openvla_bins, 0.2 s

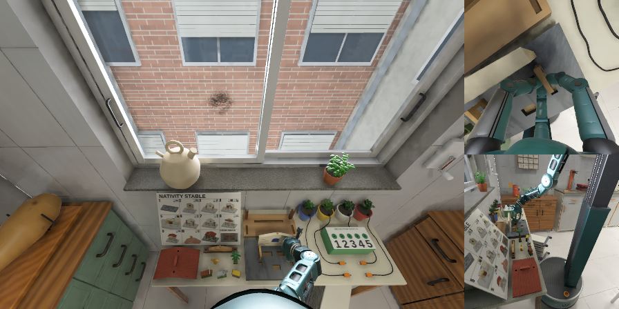R 283 481 860, 14 57 81, 49 67 -56, 3, tips 0 -6 150, 15 9 152, -5 3 151. Base. Head 25 43. Camera 999, 0 -73 -68

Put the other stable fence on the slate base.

127 128 128 129 126 128 0 128 100 141 154 143 146 99 145 148 128 128 128 128 128
